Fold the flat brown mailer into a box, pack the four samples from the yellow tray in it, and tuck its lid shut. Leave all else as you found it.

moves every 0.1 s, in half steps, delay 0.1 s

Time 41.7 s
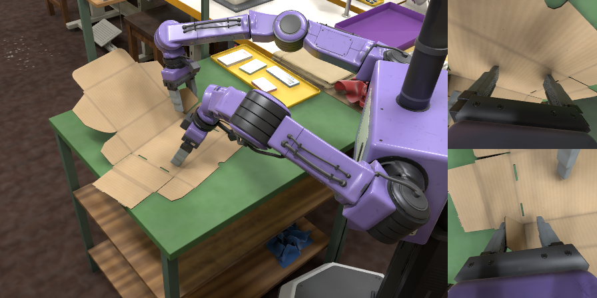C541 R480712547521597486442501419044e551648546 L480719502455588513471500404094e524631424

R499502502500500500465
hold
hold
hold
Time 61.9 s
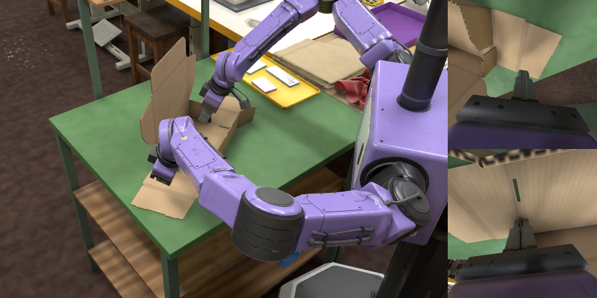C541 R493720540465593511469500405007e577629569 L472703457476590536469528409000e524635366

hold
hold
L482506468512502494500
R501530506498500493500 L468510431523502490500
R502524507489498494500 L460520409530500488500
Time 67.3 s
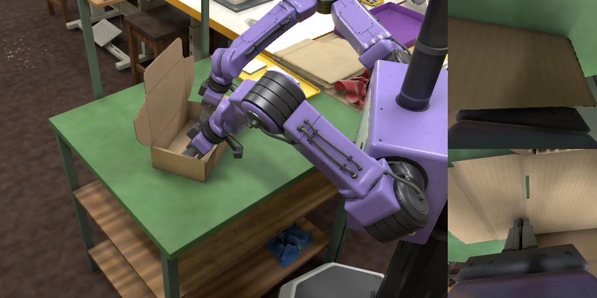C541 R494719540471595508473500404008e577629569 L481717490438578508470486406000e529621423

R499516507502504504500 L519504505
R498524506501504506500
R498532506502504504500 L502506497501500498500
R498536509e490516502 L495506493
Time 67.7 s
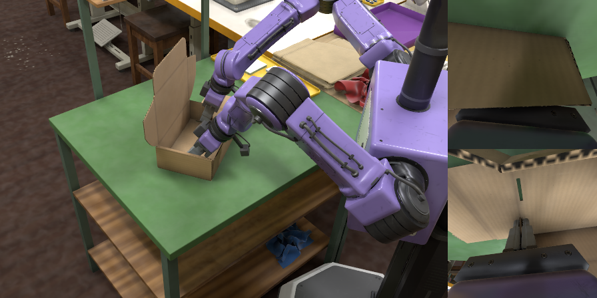C541 R494720540468594509473500404007e578629569 L484717491438578507472486405000e531620425

R498536509500506503500 L493508487
L489508481
R498536512 L486508473497500500500
L485508468
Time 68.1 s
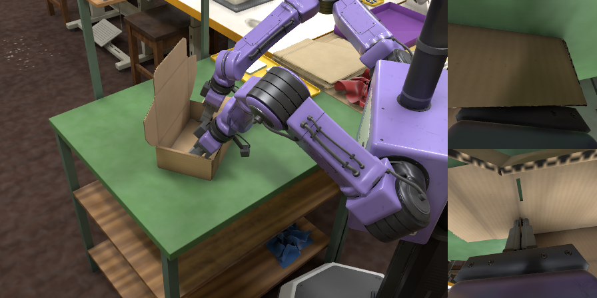C541 R494720540467594509473500404007e577630570 L484717490438578508471486405000e531620424

R500536513 L483508463
R499536514 L483508461
L483510466496498502500
hold
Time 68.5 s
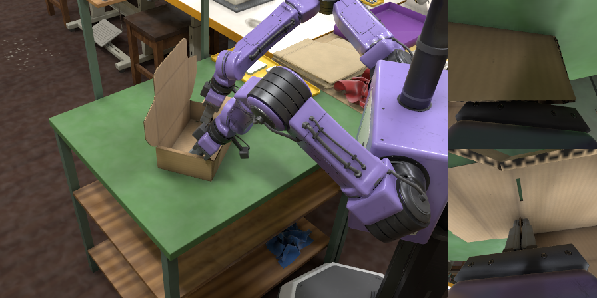C541 R494720539467594509473499404007e577630570 L483716487438578508471486405000e531619422

hold
R499536517 L487516482
hold
hold
L485510483497502500500
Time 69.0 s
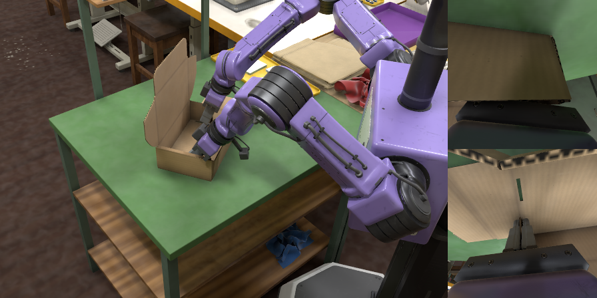C541 R494720539467594509473499404007e577630570 L483716487438578507471486405000e531618422

R499536517 L487506484497504500500
L487504482
R499536520 L485502480
L485506480e493500484
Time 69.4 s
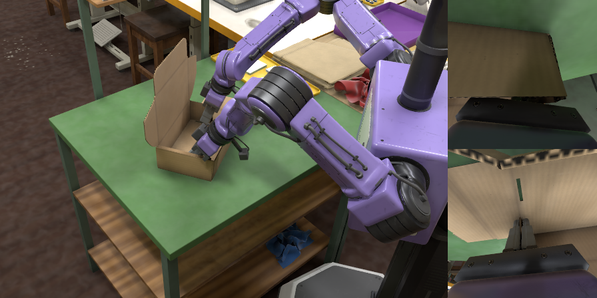C541 R494720539467594509473499404007e578630570 L483716486438578508470486406000e531617421

R501536521 L487506484
L487506484
hold
hold
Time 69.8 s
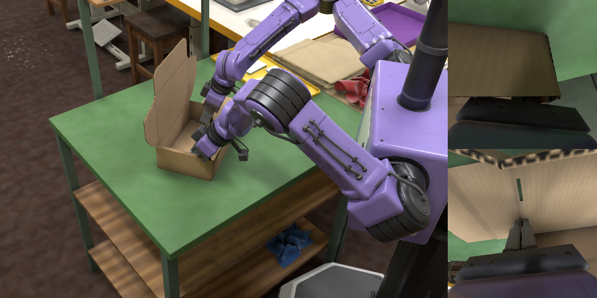C541 R494720539467594508473499404007e578630570 L483716485438578509469486406000e530618420

R499532517501506498500 L487512487
R497526513501506496500 L488520490497500500500
R495518509501508493500 L489526494498500499500
R493510502499508492500 L489530494
R493504499498508490500 L489532494
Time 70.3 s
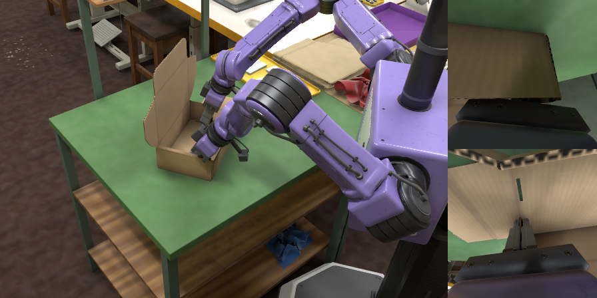C541 R494720539467594509472500404007e577630569 L483716486438578509469486406000e530618420

R491502498 L489534494500498500500
R493504499499504494500 L488532496
hold
R493504502 L488530496
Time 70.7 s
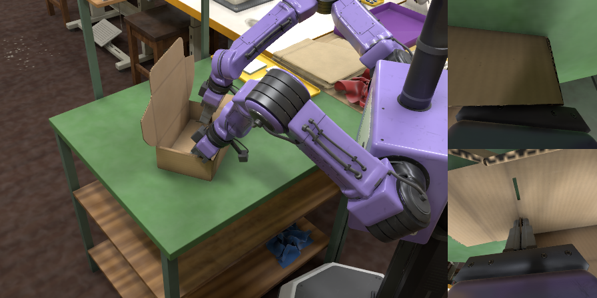C541 R494719539471595509470500405007e575629568 L483717486439579508469486406000e530619420

L488530496
hold
hold
R490482484498502509540 L489528501505500504500
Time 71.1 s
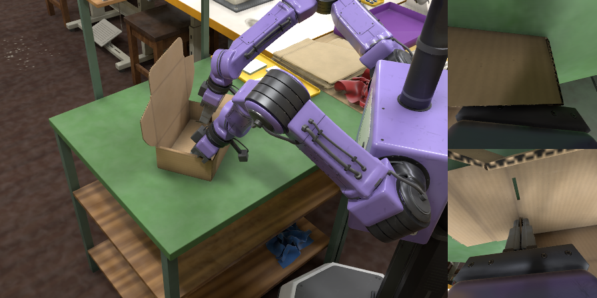C541 R494719539472595509470500405007e575629567 L483717486440580508469486406000e530619420

R488462464496502517540 L491524505509500502500
R486450448496502525535e518472497 L493522509512500502500
R482458442497502520500e506478489 L493520512512498502500
R469474442497500513500
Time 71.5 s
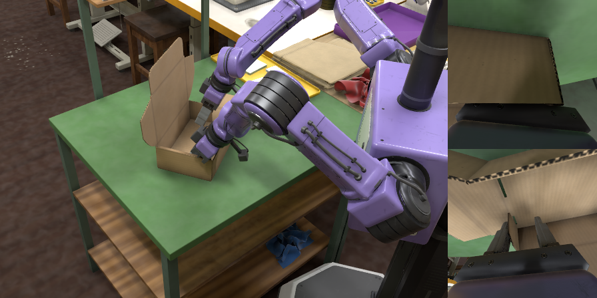C541 R493712532461592508469495405056e577626567 L483717486441580511468489406000e529619419

R455490444
R439502454
R434506468 L491522508
R450506483
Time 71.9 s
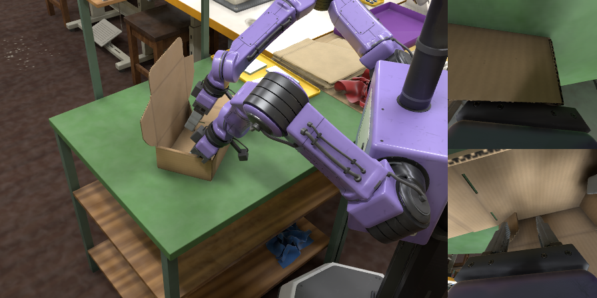C541 R485710522458590508469494405056e572624561 L483717487441580512469491405000e529619419

R472504493
L492522504
R498496503
R513464500e522484510
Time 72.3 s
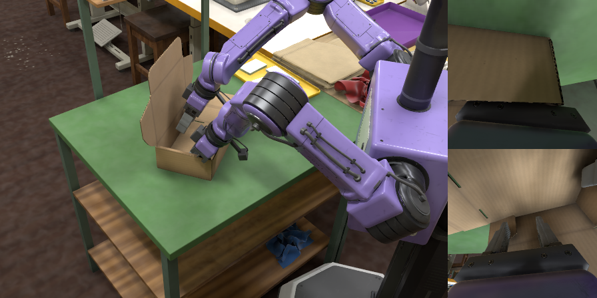C541 R481709520458590507469493405056e568625557 L483717487441580512469491406000e529619419

R534430499e543468519
R565428511499500492500e563464533
R589452533498500483500e575474544
R605482551498500478500e582492555
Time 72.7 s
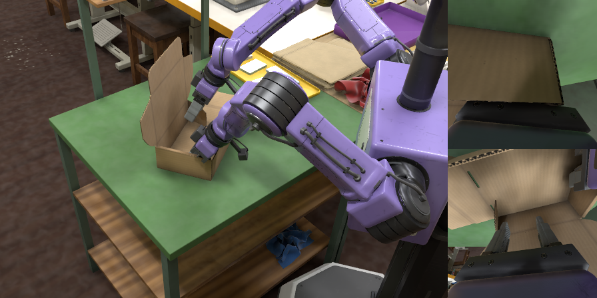C541 R491698522461592507469494405056e578619563 L483717487441580512469491406000e529619419

R612498559497500475500
R614504563496500473500
R614506563497500472500
R614506563497500472500e590528551
